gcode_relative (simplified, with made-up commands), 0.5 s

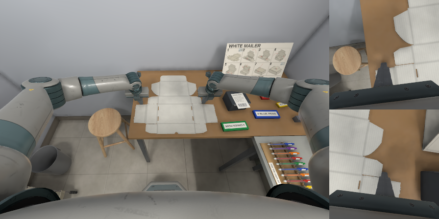R 686 -271 795, 23 -2 -97, 0 -100 2, 0. L 686 146 794, 22 -1 -97, 0 -100 1, 0. Base. Head -1 56. Camera 129 -3 1535, 56 -1 -83, -1 -100 0

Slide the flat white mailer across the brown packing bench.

T1 G91 G1 X-29.2 Y4.4 Z1.7 A-0.1 B0.1 C-0.1 S0.0
T2 G91 G1 X-27.9 Y4.0 Z1.7
M100 (base) -0.1 0.4 0.1
